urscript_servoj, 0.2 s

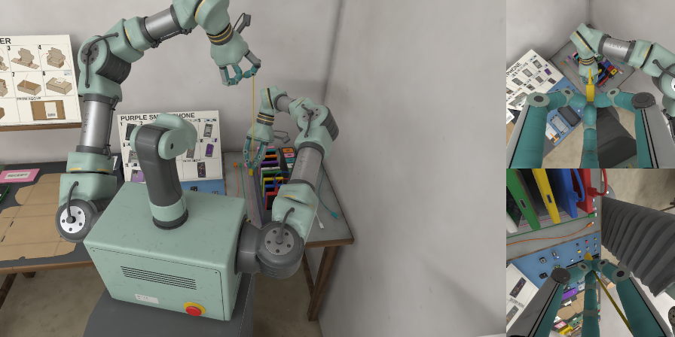R joints 106 13 -120 61 -75 113 22, 510 -80 250, -48 15 -87, -80 32 50, 0, tips 0 -5 149, 6 4 149, -8 5 149. L joints 134 9 -76 80 -113 119 -47, 453 -54 604, 45 -22 -87, 1 -97 25, 7, tips 0 14 134, 13 -8 133, -5 -4 129. Torso joints 421. Base. Camera -364 -230 1002, 74 13 -66, 18 -98 2
servoj([1.8550, 0.2243, -2.0968, 1.0655, -1.3004, 1.9684, 0.3864]) # right
rq_move(255) # right
set_thumb([0.000, -0.005, 0.149]) # right
set_index([0.006, 0.004, 0.149]) # right
set_middle([-0.008, 0.005, 0.149]) # right
servoj([2.3326, 0.1531, -1.3248, 1.3923, -1.9785, 2.0707, -0.8259]) # left
rq_move(242) # left
set_thumb([0.000, 0.014, 0.134]) # left
set_index([0.013, -0.008, 0.133]) # left
set_middle([-0.005, -0.004, 0.129]) # left
set_torso([0.421])
set_base([0.000, 0.000, 0.0000])

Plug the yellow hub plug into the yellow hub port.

servoj([1.8859, 0.2625, -2.1183, 1.1245, -1.3487, 1.9603, 0.2802]) # right
rq_move(247) # right
set_thumb([0.000, 0.009, 0.141]) # right
set_index([-0.011, -0.006, 0.138]) # right
set_middle([0.008, -0.004, 0.139]) # right
servoj([2.2506, 0.1867, -1.2689, 1.5690, -2.0197, 1.9794, -0.6955]) # left
rq_move(255) # left
set_thumb([0.000, 0.008, 0.129]) # left
set_index([0.007, 0.001, 0.128]) # left
set_base([0.000, 0.000, -0.0001])
